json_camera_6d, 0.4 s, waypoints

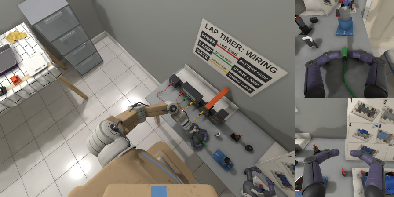R 535 347 651, 75 -47 46, 64 69 -34, 24, tips 0 -21 130, 0 20 130. L 338 269 846, 68 72 12, -69 69 -22, 23, tips 0 20 130, 0 -20 131. Base. Camera 917, -9 -37 -92
{"right": {"position": [0.535, 0.347, 0.651], "rotation": [0.154, -0.547, -0.823, 0.640, 0.690, -0.338], "gripper": 0.024, "thumb": [0.000, -0.021, 0.130], "index": [0.000, 0.020, 0.130]}, "left": {"position": [0.338, 0.269, 0.846], "rotation": [0.241, -0.069, -0.968, -0.690, 0.689, -0.221], "gripper": 0.023, "thumb": [0.000, 0.020, 0.130], "index": [0.000, -0.020, 0.131]}, "base": [0.000, 0.000, 0.000]}

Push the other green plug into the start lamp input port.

{"right": {"position": [0.535, 0.347, 0.651], "rotation": [0.153, -0.548, -0.823, 0.640, 0.689, -0.340], "gripper": 0.024, "thumb": [0.000, -0.021, 0.130], "index": [0.000, 0.020, 0.130]}, "left": {"position": [0.338, 0.270, 0.850], "rotation": [0.243, -0.067, -0.968, -0.689, 0.690, -0.221], "gripper": 0.013, "thumb": [0.000, 0.014, 0.130], "index": [0.000, -0.014, 0.130]}, "base": [0.000, 0.000, 0.000]}
